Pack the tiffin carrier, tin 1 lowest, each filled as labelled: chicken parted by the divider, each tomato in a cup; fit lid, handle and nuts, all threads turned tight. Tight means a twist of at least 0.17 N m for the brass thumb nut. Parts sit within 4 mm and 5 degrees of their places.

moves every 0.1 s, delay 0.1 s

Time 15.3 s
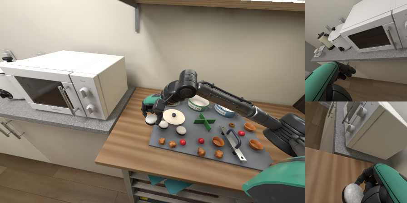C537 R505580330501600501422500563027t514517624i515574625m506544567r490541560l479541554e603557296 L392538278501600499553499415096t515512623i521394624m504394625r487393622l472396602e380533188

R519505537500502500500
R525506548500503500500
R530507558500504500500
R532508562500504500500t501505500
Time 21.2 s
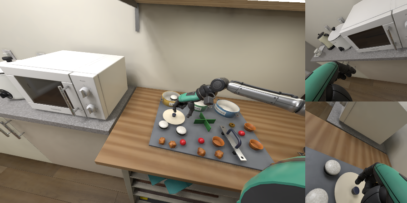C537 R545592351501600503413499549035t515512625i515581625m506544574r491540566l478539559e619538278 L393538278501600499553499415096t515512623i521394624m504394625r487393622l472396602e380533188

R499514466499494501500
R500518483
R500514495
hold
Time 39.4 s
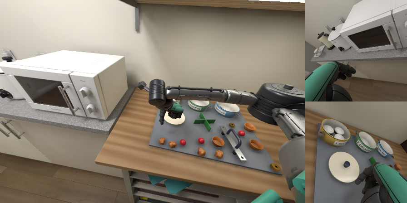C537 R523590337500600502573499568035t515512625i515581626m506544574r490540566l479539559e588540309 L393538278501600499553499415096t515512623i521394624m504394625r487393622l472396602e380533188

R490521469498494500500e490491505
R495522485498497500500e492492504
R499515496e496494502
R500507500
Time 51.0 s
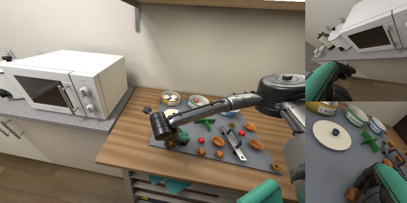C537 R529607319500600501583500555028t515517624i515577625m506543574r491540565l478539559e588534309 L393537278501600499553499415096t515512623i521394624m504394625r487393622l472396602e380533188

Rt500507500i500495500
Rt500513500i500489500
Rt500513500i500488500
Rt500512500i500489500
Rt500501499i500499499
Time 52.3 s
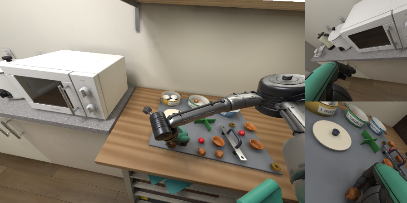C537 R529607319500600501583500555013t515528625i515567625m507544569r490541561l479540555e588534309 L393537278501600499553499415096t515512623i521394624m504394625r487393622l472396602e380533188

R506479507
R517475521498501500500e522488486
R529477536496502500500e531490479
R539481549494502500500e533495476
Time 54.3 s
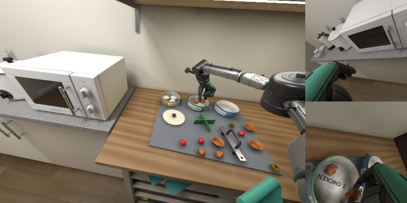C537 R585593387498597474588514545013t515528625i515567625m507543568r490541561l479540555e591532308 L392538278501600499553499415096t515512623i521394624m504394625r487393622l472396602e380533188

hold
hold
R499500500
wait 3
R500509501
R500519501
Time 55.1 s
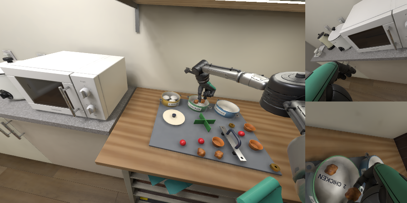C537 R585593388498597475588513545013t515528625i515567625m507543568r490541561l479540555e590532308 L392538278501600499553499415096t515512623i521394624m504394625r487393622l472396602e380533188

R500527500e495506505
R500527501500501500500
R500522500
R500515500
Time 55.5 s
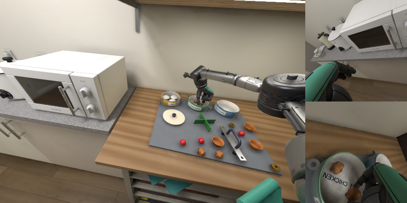C537 R585602388498597474589513545013t515528625i515567625m507543568r490541561l479540555e589534309 L393538278501600499553499415096t515512623i521394624m504394625r487393622l472396602e380533188

R500508500
hold
hold
hold
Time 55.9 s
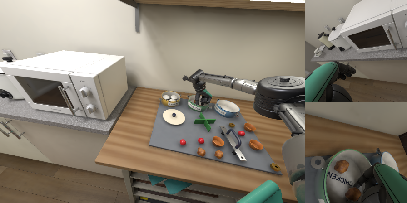C537 R585606388498597474589513544013t515528625i515567625m507543568r490541561l479540555e588535309 L393538278501600499553499415096t515512623i521394624m504394625r487393622l472396602e380533188

Rt500503500i500497500
Rt501500500i500500501
Rt500499500i500501500
Rt500498500i500502500
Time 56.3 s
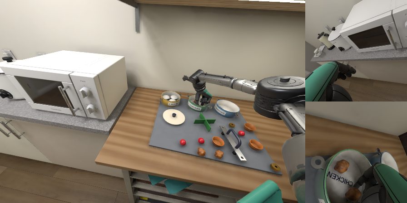C537 R585606388498597474589513544014t515527625i515568626m507543568r490541561l479540555e588535309 L393538278501600499553499415096t515512623i521394624m504394625r487393622l472396602e380533188

Rt500498500i500502499
Rt500497500i500503500
Rt500496500m500500501r500500501
Ri500501500m500500502r500500502l500500502
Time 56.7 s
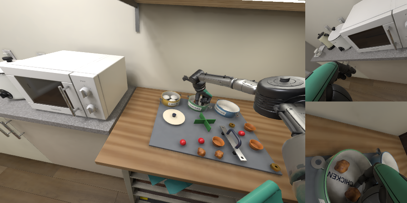C537 R585606388498597474589513544018t515524625i515571626m507543568r490541561l479540555e588535309 L392538278501600499553499415096t515512623i521394624m504394625r487393622l472396602e380533188

Rt500499500r500499503
Rm500500502r500499503
Rm500500502r500500502l500500502
Rm500500502r500500502
Rm500500502
Rm500500502
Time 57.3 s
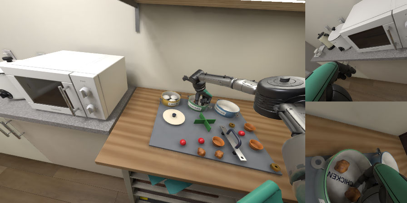C537 R585606388498597474589513544020t514522625i515571625m507543572r490540565l478540559e588535309 L393538278501600499553499415096t515512623i521394624m504394625r487393622l472396602e380533188

Rm500500502l501499501
R500498499
R500489499
R501477500
R500464500
R500457500
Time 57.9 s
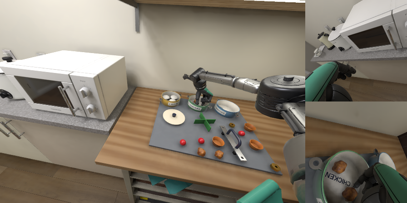C537 R585600388498597475589513544020t514523625i515571625m507543574r490540566l479539559e589533308 L392538278501600499553499415096t515512623i521394624m504394625r487393622l472396602e380533188

R500461499
R500471499
R500485500
hold
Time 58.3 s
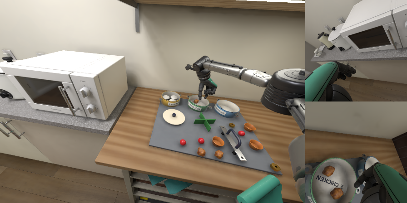C537 R585587388498597475589514544020t514523625i515571625m507543574r490540566l479539559e590529307 L393538278501600499553499415096t515512623i521394624m504394625r487393622l472396602e380533188

hold
hold
hold
B499499500
B497494500
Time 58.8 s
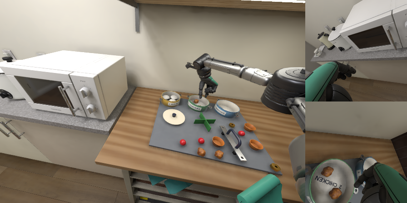C537 R585586388498597474589514544020t514523625i515571625m507543574r490540566l479539559e590529308 L393538278501600499553499415096t515512623i521394624m504394625r487393622l472396602e380533188

B493487500
B488479500
B484472500
B480466500
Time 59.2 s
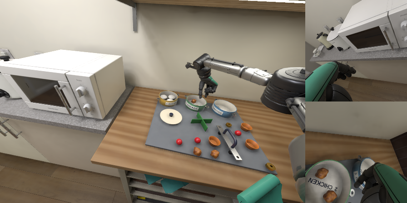C537 R585586388498597474589513544020t514523625i515571625m507543574r490540566l479539559e589529308 L393538278501600499553499415096t515512623i521394624m504394625r487393622l472396602e379533188

B478461500
B475457500
B474454500
B472452500
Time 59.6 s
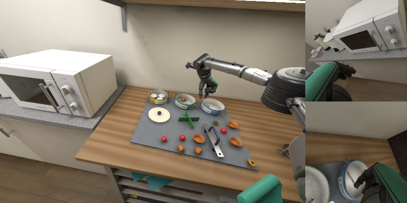C537 R585586388498597474589513544020t514523625i515571625m507543574r490540566l479539559e588529308 L393538278501600499553499415096t515512623i521394624m504394625r487393622l472396602e378533189

B472451500
B472451500
B473452500
B474454500
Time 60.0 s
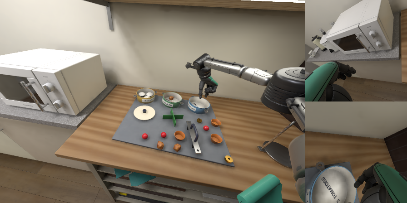C537 R585586388498597474589514544020t514523625i515571625m507543574r490540566l479539559e587529308 L392538278501600499553499415096t515512623i521394624m504394625r487393622l472396602e377533189

B476458500
B478463500
B481468500
B485474500
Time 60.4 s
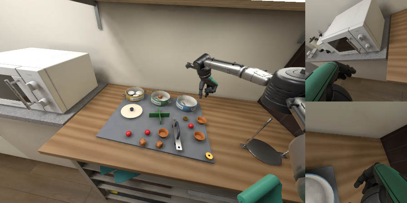C537 R585586388498597474589514544020t514523625i515571625m507543574r490540566l479539559e588529308 L392538278500600499553499415096t515512623i521394624m504394625r487393622l472396602e377533189

B489481500
B493488500
hold
hold
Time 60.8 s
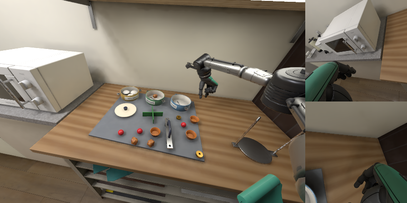C537 R585586388498597474589514544020t514523625i515571625m507543574r490540566l479539559e589529308 L392538278500600499553499415096t515512623i521394624m504394625r487393622l472396602e379533188

hold
hold
hold
hold
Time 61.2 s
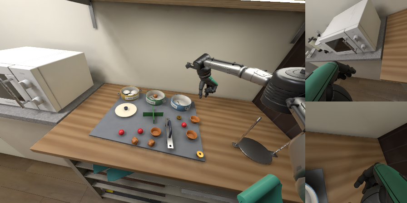C537 R585586388498597474589514544020t514523625i515571625m507543574r490540566l479539559e590529307 L393538278501600499553499415096t515512623i521394624m504394625r487393622l472396602e380533188

hold
hold
R498500499i500499500
R490500493501497500500t500495500i500505500
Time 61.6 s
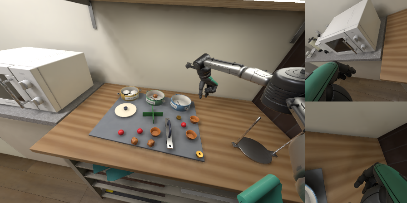C537 R585586388498597474589514544020t514523625i515571625m507543574r490540566l479539559e590529308 L393538278501600499553499415096t515512623i521394624m504394625r487393622l472396602e380533188

R480500486501493501500t500494500i500506500
R466500476502488502500
R454501468503485502500
R444502462504482502500e518500487
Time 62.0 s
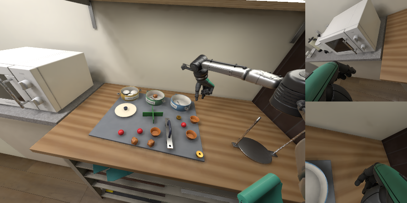C537 R575586381500597477583513554028t514517625i515577625m507543574r490540566l479539559e595529305 L392538278501600499553499415096t515512623i521394624m504394625r487393622l472396602e380533188

R439502459504480503500e512497490
R438503458504479503500
R437502457504479503500
R438505456503479503500
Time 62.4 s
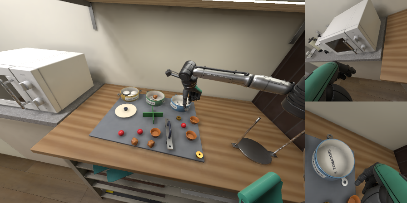C537 R552588366503599484565511575029t514517625i515577625m507543574r490540566l479539559e600530301 L392539278501600499553499415096t515512623i521394624m504394625r487393622l472396602e380533188

R437502457503479503500e492498507
R438503458503479503500e486493510
R437503458504479503500
R437501458504479503500
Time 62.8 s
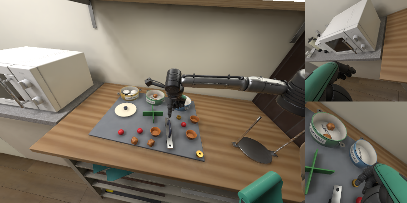C537 R527588349503599490540508591029t514517625i515577625m507543574r490540566l479539559e597528303 L393538278501600499553499415096t515512623i521394624m504394625r487393622l472396602e380533188

R438503456504479503500e468495518
R439502457504479503500e463494518
R440504458504479503500e459494517
R446510463503481502500e459500516 Le500501500
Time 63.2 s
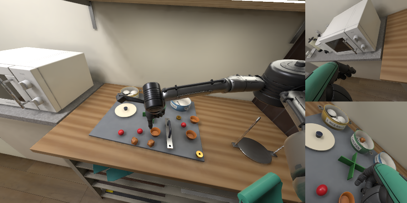C537 R499590331501600498509501600029t514517625i515577625m507543574r490540566l479539559e580526312 L392538278501600499553499415096t515512623i521394624m504394625r487393622l472396602e380533188

R455516469502484502500e463505513
R473522481501491502500e475510509
R488520492501496502500e487508504
R498515499
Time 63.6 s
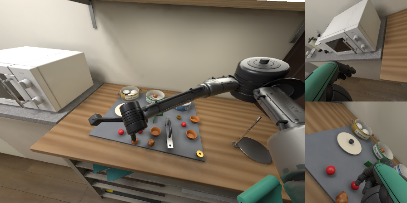C537 R486596322500600501494499600029t514517625i515577625m507543574r490540566l479539559e569527315 L393538278501600499553499415096t515512623i521394624m504394625r487393622l472396602e380533188

R500505500500500500500
R501501500
hold
hold
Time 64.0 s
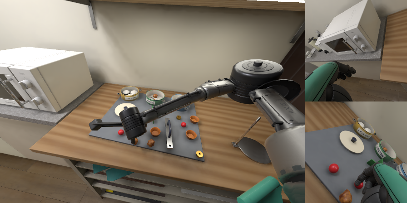C537 R486598322500600501494499600029t514517625i515577625m507543574r490540566l479539559e568528316 L393538278501600499553499415096t515512623i521394624m504394625r487393622l472396602e380533189

hold
hold
R501499500
hold
hold
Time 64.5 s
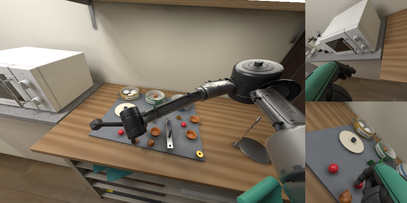C537 R486598322500600501494499600029t514517625i515577625m507543574r490540566l479539559e569528315 L393538278501600499553499415096t515512623i521394624m504394625r487393622l472396602e380533188

hold
R500506500
R500513499
R500518499
R500517499
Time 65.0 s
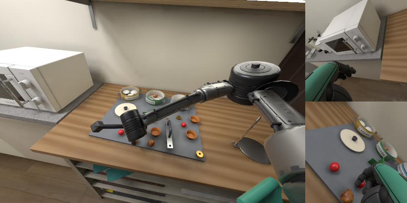C537 R486601322500600501494499600029t514517625i515577625m507543574r490540566l479539559e568529316 L393538278501600499553499415096t515512623i521394624m504394625r487393622l472396602e380533188

R500514500
R500511500
hold
hold
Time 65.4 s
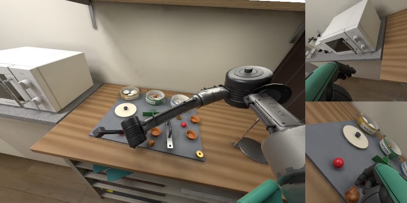C537 R486607322500600501494499600029t514517625i515577625m507543574r490540566l479539559e567533316 L393538278501600499553499415096t515512623i521394624m504394625r487393622l472396602e380533188

hold
Rt500506500i500497500
Rt500512500i500491500
Rt500515500i500488500
Rt501512499i501487500
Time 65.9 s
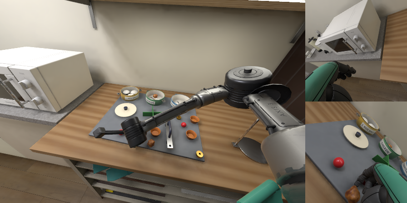C537 R486607322500600501494499600015t514526625i515570626m507543574r490540566l479539559e567533316 L393538278501600499553499415096t515512623i521394624m504394625r487393622l472396602e380533188

Rt501501499i501494500
Rt501505498i501495498m500500499r500500499l500500499
Rm500500497r500500497l500500498
Ri500497499l500500497
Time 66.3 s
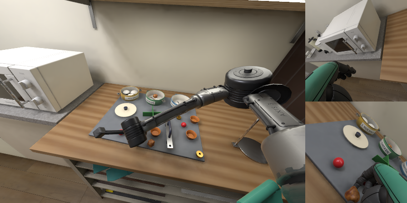C537 R486607322500600501494499600014t515527625i515568626m507543574r490540565l479539559e567533316 L393538278501600499553499415096t515512623i521394624m504394625r487393622l472396602e380533188

Rm500500497r500500497
hold
Rt500504499m500500498r500501498l500501498
hold
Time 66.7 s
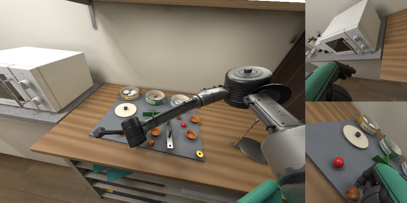C537 R486607322500600501494499600013t515528624i515569626m507543570r490540562l479539556e567533316 L393538278501600499553499415096t515512623i521394624m504394625r487393622l472396602e380533188

R501495500
R501485502
R505476511e510486496
R510472525500501498500
R516473541500502496500
